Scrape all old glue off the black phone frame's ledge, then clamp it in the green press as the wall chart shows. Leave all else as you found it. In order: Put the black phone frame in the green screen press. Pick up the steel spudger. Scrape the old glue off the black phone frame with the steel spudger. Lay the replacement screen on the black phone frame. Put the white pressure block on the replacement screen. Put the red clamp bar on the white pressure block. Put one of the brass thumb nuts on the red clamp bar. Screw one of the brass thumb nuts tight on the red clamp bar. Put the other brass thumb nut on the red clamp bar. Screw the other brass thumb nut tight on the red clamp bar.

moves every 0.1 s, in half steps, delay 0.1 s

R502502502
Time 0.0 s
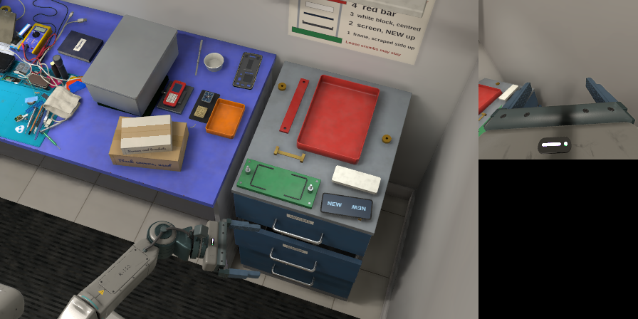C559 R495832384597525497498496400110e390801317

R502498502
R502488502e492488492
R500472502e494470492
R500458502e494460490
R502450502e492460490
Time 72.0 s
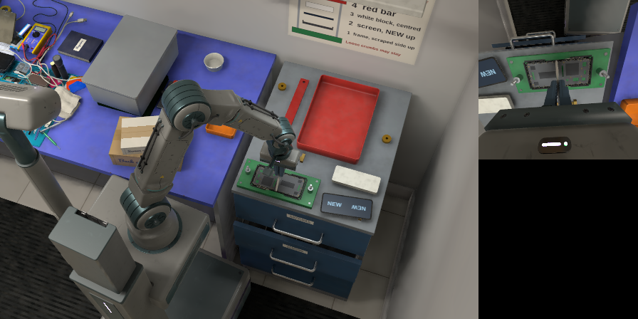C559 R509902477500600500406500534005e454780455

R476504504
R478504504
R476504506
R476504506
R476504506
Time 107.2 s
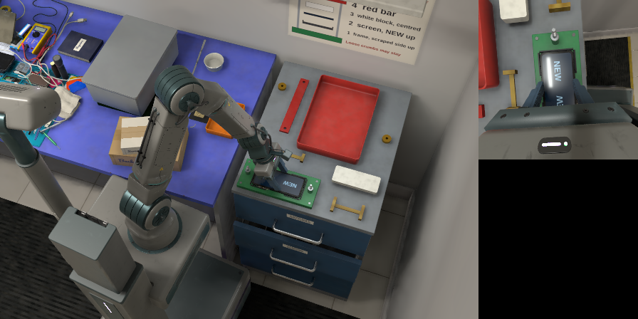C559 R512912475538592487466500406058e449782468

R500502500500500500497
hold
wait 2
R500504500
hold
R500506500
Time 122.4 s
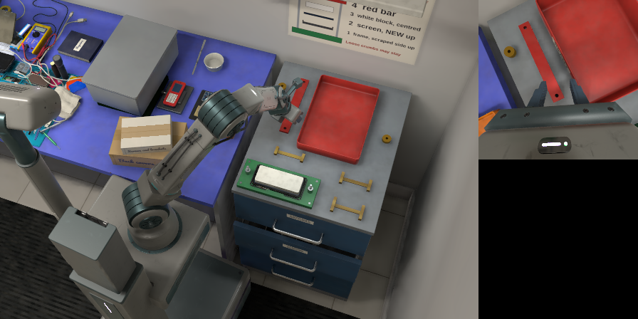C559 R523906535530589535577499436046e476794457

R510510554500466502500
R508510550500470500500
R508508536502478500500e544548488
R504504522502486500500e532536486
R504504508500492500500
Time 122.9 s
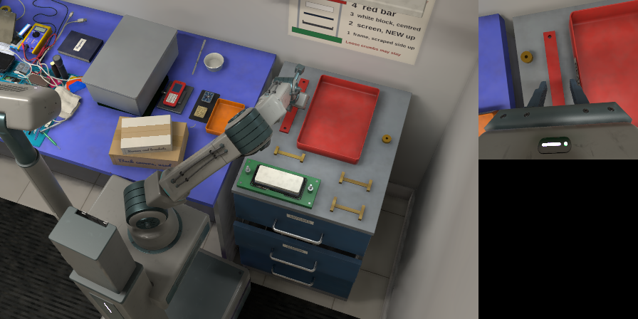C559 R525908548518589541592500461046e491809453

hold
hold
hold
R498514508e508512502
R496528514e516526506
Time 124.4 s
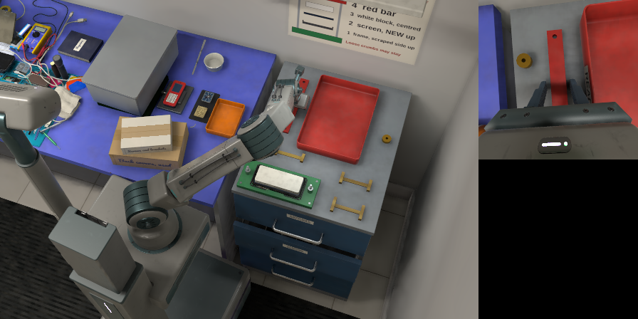C559 R525918555516589542594500465046e497820458

R500502500500500500460
R500502500500500500490
R500502500500500500490
R500502500498500500490
hold
hold
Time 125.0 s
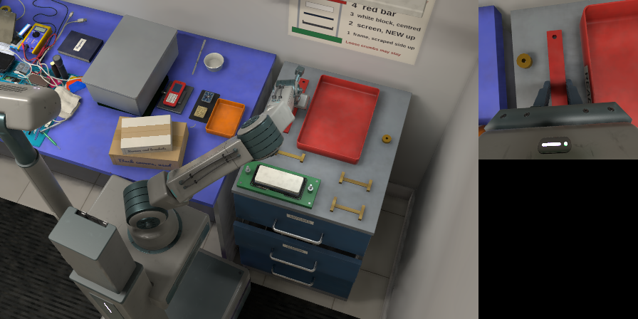C559 R526918555516589543594500465031e497820458

R500502498500500500500
hold
hold
hold
R500492500
R498480500
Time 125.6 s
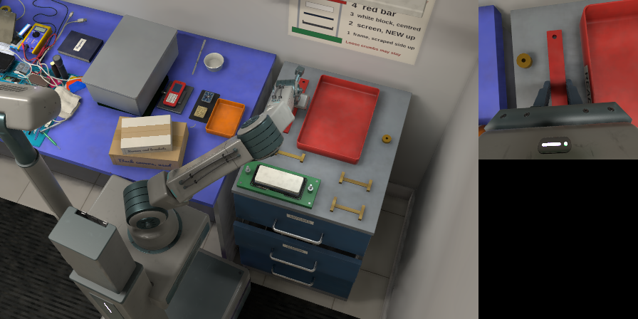C559 R525918555516589543594500465031e497820457

R498460500
R498446496500502500500
R498448482500510500500
R494458468500518500500
R492472454500526500500
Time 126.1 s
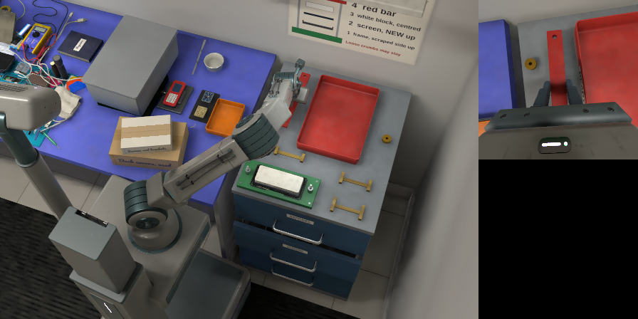C559 R525907552518589542592500460031e494813454

R490480444500534500500
R490486438500536500500
R488488438500536500500
R488492436500536502500
R490492436500536502500
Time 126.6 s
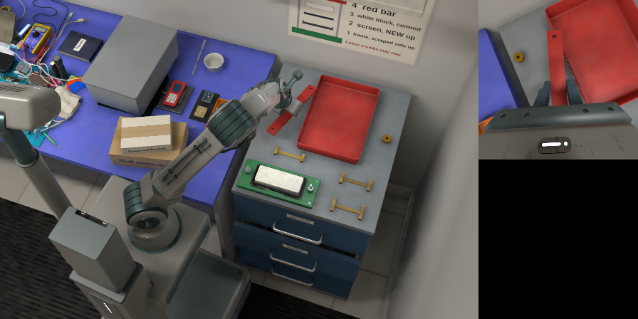C559 R523902537530589534575500434031e480796453

R490492436498536500500
R488494436498538500500
R486494436500538500500
R488494436500536500500
R488494436500536500500
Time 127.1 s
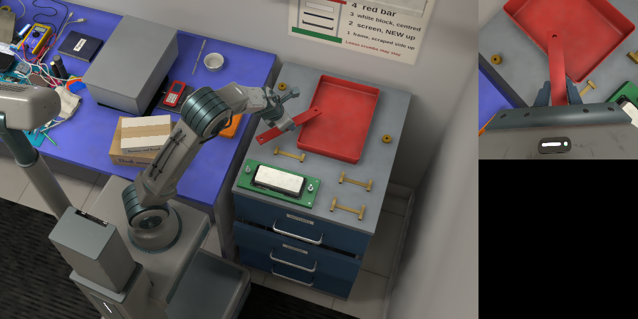C559 R520899519540589522548501412031e465786454

R488496436498536500500
R488496436498536500500
R488496436500536500500
R488496434500538500500e476486484
R486498434500538502500
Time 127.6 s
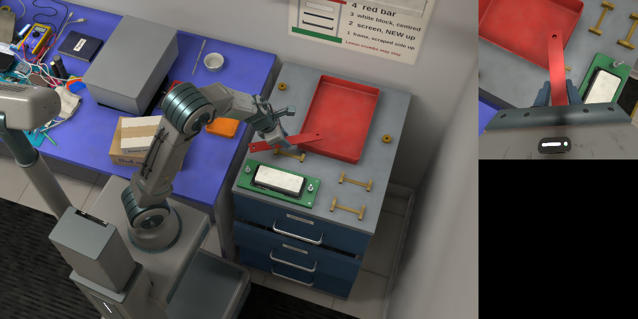C559 R516898501545589507515500401031e455780453

R486500434500536502500
R486500434500536500500
R486500436498536500500
R486502436498536500500
R488510444500532500500
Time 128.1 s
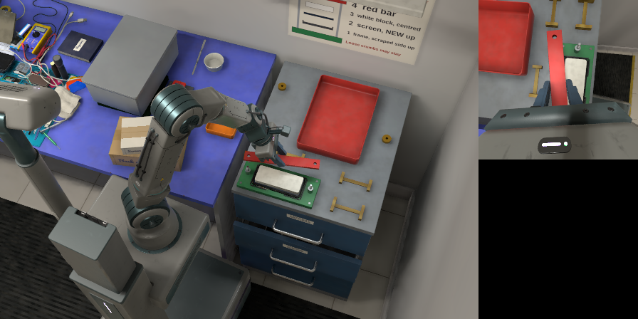C559 R513897484545589491481500402031e449777449

R490516452500526500500
R494524474500516500500
R498528490
R500520500
hold
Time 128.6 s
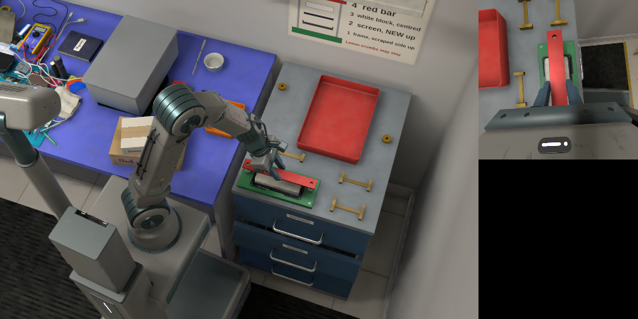C559 R511901476543589484465500406031e450777450

hold
hold
R498506500
R498510500498498500500
R500514500
R500518500
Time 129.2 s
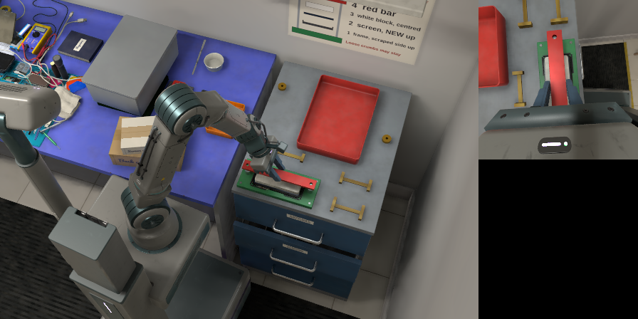C559 R511903476543589484466500406031e451778451

R500518500
R498518500
R498516500
R500514500
R500512500
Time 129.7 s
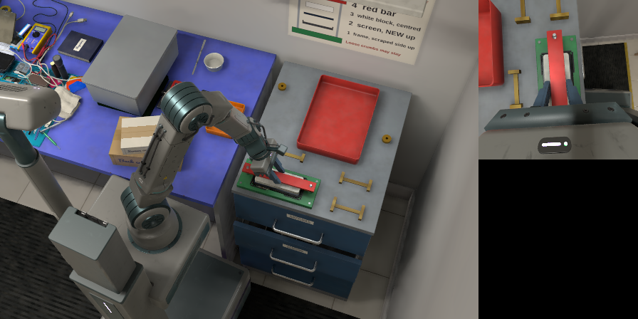C559 R511907476543589484466500406031e454780453

R500508500
hold
hold
R500504500500500500515
hold
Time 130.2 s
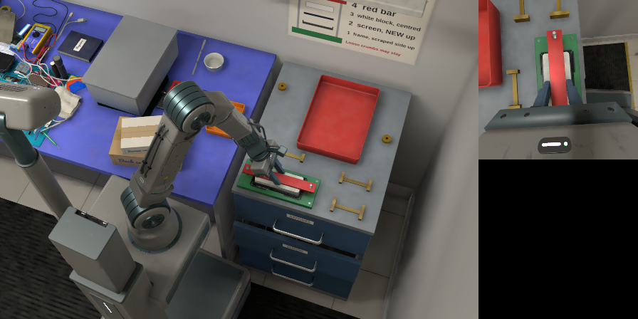C559 R511909476543589484466500406031e455781454

hold
hold
hold
hold
R500486500
R500470508502498502500
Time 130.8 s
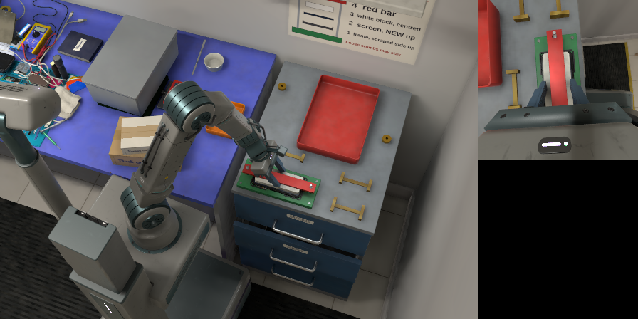C559 R511909476543589484466499406046e455781455

R500466536502492504500
R504476568502484508492
R506486596502478512500
R506494608504474516500
R506500612504474516500
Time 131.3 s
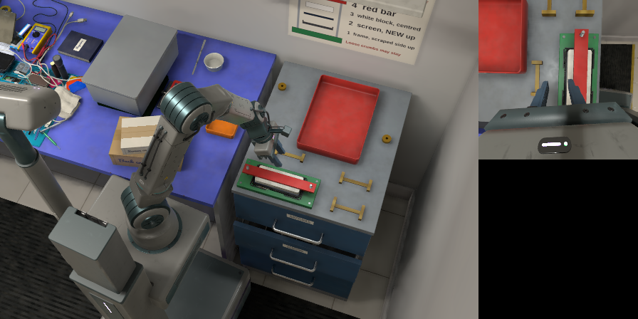C559 R512902492538592491479499402038e454780453

R508504614502474516500
R506504614502472516500e560542520
R506506612502472516500
R506506610502474516500
R504508612500474516500
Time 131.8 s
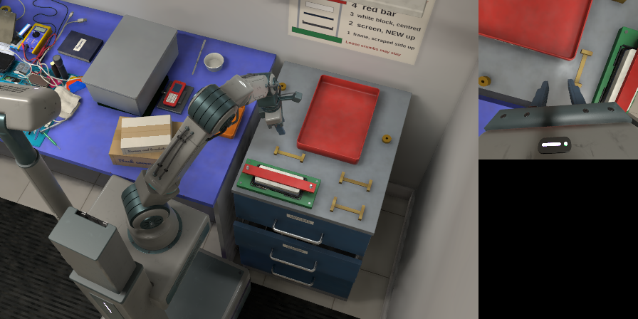C559 R513902522525597500504499400038e468790459

R506510610498472516500
R506510610498472514500
R506512610498474514500
R506514608498474514500
R506516604498474514500
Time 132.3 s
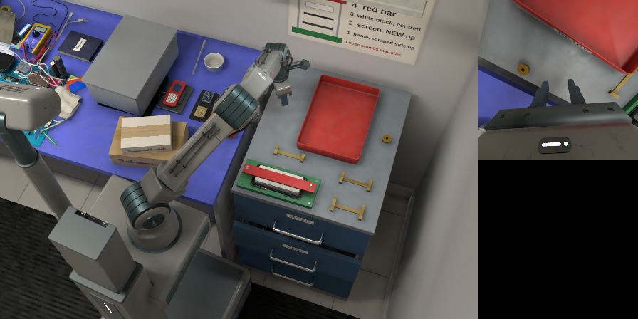C559 R515904552510600502529499404038e482808473

R506516596496476512500
R504514572496484510500
R504510544498490506500
R504504520
hold
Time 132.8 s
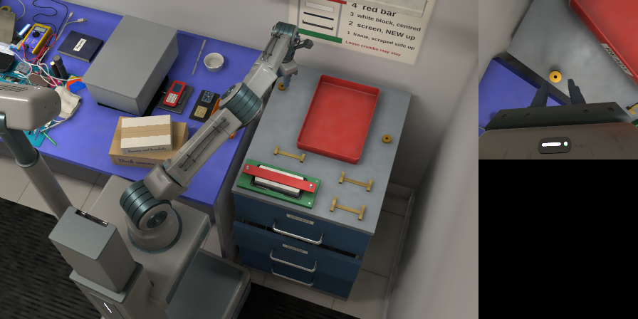C559 R516907572500600499544500410038e484830491

hold
hold
hold
R500516502
R498530504
